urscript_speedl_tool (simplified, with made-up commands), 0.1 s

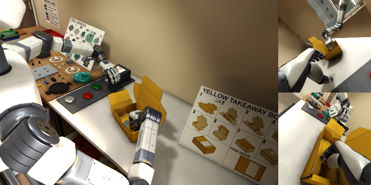R 19 759 736, -4 99 10, -43 -11 90, 0, tips 14 47 122, 23 51 126, 4 50 125, -12 51 122, -27 53 109. L -128 675 1018, 31 86 -41, -51 52 69, 74, tips 15 -5 125, 21 -92 126, 4 -95 126, -13 -95 122, -28 -92 108. Base. Camera 1575, 4 59 81, 100 -6 0

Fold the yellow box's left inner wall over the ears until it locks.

right: speedl(in_tool([0.000, 0.000, 0.000, 0.00, 0.00, 0.00]), a=5)
right: rq_move(255)
right: set_thumb([0.000, 0.000, 0.000])
right: set_index([0.000, 0.000, 0.000])
right: set_middle([0.000, 0.000, 0.000])
right: set_ring([0.000, 0.000, 0.000])
right: set_little([0.000, 0.000, 0.000])
left: speedl(in_tool([0.019, -0.057, 0.018, 0.11, 0.02, 0.03]), a=5)
left: rq_move(101)
left: set_thumb([0.000, -0.049, 0.002])
left: set_index([0.000, 0.043, 0.002])
left: set_middle([0.000, 0.040, 0.000])
left: set_ring([0.000, 0.044, 0.003])
left: set_little([0.000, 0.041, -0.001])
set_base([0.000, 0.000, 0.00])
